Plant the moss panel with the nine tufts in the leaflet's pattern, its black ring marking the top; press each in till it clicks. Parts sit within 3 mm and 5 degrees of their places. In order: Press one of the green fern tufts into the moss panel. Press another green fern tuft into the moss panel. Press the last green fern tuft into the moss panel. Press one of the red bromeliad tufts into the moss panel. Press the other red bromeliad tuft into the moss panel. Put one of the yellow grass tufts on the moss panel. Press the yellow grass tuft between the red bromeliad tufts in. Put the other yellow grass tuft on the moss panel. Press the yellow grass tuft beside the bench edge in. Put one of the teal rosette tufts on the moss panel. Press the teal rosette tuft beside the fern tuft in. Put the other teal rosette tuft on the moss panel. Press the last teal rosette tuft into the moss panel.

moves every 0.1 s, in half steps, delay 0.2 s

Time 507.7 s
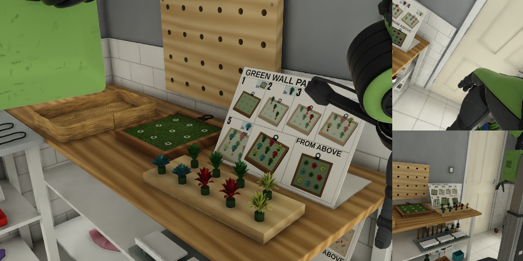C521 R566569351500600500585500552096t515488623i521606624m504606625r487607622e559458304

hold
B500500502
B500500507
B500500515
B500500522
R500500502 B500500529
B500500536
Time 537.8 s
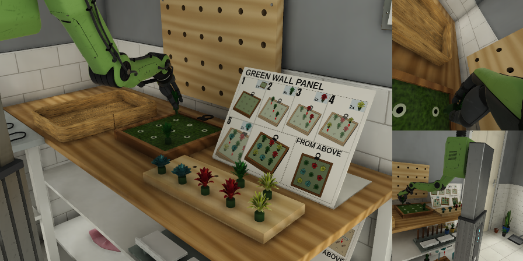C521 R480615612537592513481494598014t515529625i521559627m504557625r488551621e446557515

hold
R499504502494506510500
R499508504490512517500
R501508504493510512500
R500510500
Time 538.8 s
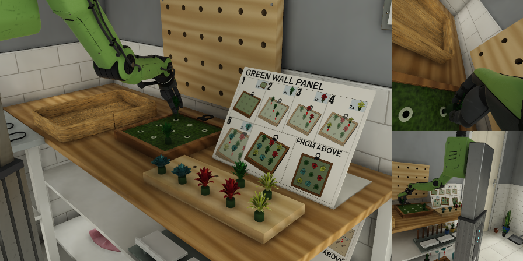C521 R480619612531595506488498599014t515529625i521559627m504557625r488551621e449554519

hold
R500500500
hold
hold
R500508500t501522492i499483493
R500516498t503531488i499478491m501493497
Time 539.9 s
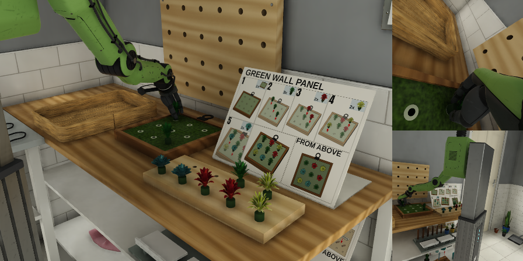C521 R480624612531595507489496599013t514530624i523557626m504557625r487550621e450551521

R495540489
R497526495
R498508500i491487494
R499498504
R499490506
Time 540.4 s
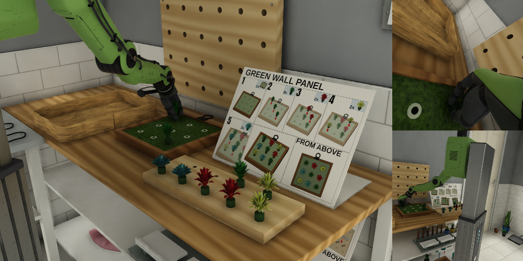C521 R480625612531595507489497599009t513532623i528552624m503559625r488551621e450552521

R504488507i497481492
R506488507501498498500
hold
R505490505
Rt505522492i498486494m501491496r500499500
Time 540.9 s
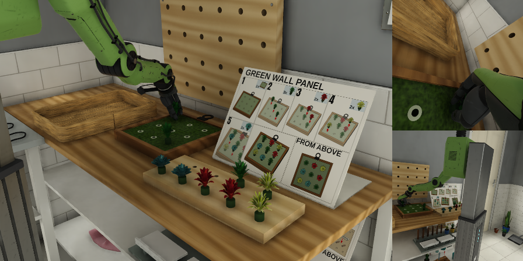C521 R479625612529596504489499599012t511532623i523556626m503560626r487551621e450552521

R505488505t502508498i499495498m501497499
Rt500499500i500501500m500501500r500501500
Rt500498500i499502500m500502500r500502500
Rt500498500i499503500m500504500r500504500
R502496501t499499499i500504500m500505500r500505500
R502500500t501491500i500515500m500511500r501513500
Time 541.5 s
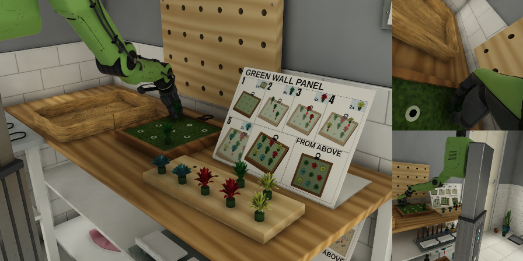C521 R479623613530595506488498599018t512527624i523558626m503562626r487552621e450552521

Rt503481500i499521500m501516500r500525500
Rt504473499i498525499m501518500r500529501
R500500498t502485500m501516499r500521500
R500498498t500495500m500509499r500511500
hold
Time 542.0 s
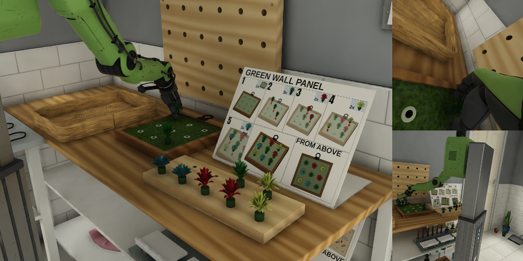C521 R480623613531595506488498599063t515505624i522583626m504582626r487582622e450552521

R500498500t500502500m500501500
R500496500
R500494500
R498494499
R498494499
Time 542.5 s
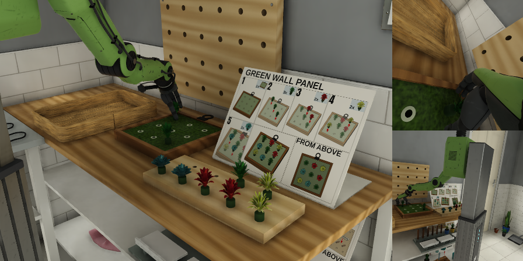C521 R480622613530595506488498599068t515505624i521588625m504588625r487588622e449552520

R500496500
hold
hold
R500496500
R500482500e500486498
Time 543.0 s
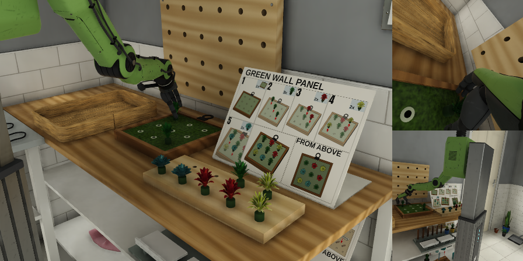C521 R480621613530595506488498599068t515505624i521588625m504588625r487588622e449553520

R500466500e500468498
R500452500e498460499
R498448500e497462497
R498456500e498462499
R500462500e500462500
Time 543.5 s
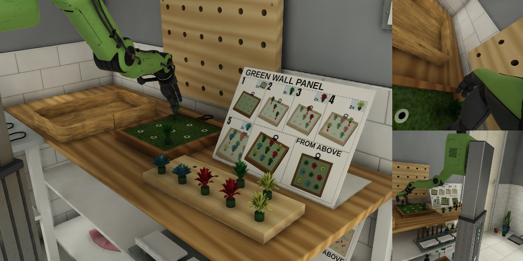C521 R480612613530595506488498599068t515505624i521588625m504588625r487588622e449546519

R502462500e500462500
R500464500e500460500
R500470500e500458502
R500482500e503466503
Re500484502
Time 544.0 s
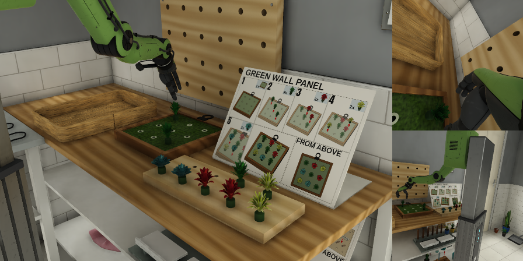C521 R480602613530595506488498599068t515505624i521588625m504588625r487588622e449535519

hold
hold
hold
R507500478500504500500
R518500455500508500500
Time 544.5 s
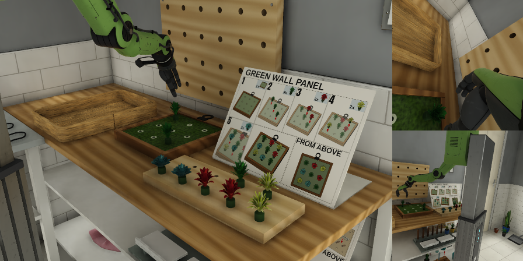C521 R480601613530595506488498599068t515505624i521588625m504588625r487588622e449533520

R526502428502512500500
R532500412502516500500
R536502403502518500500
R538502400502518500500
R540504400501518498500
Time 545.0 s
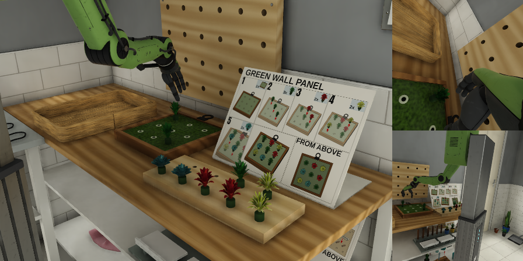C521 R486601596531595504498496600068t515505624i521588625m504588625r487588622e447546500

R540504400503518497500
R540504400503516497500
R540502400503516495500
R540502400503514495500
R538502400501512496500
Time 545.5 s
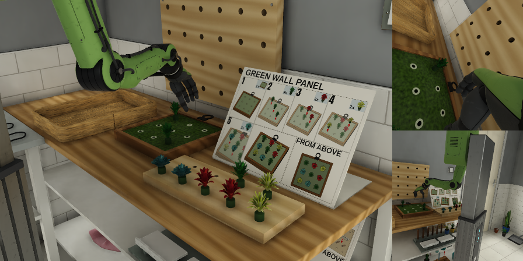C521 R495602569533594502515493599068t515505624i521588625m504588625r487588622e449552474

R538502400501510494500
R538502400502510493500
R540502400501508494500
R540502402501506494500
R538504400501502494500
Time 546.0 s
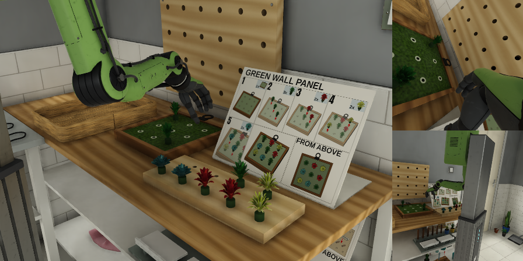C521 R504602544538593500524490597068t515505624i521588625m504588625r487588622e454551453

R538502400
R538502400499496496500
R538502400497492497500
R538502400496488499500
R538502402494486501500
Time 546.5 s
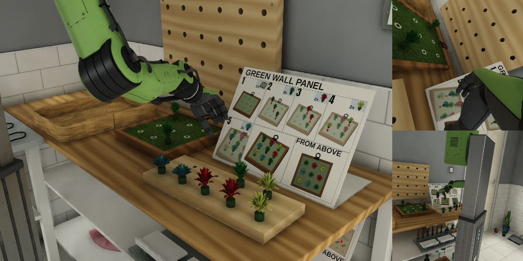C521 R515603514542591500523489597068t515505624i521588625m504588625r487588622e470534423

R537502407490486502500
R534504412490484502500
R528510428493482504500
R520514444496484501500
R512518466498494500500
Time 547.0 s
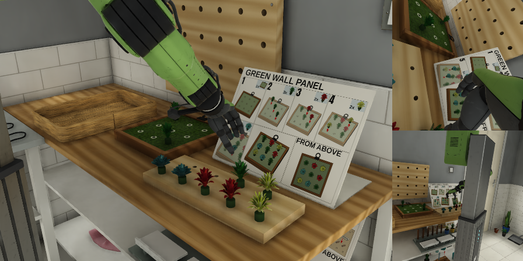C521 R525604489540591500510495599068t515505624i521588625m504588625r487588622e485512412

R506520482500506500500
R501514494
hold
hold
hold
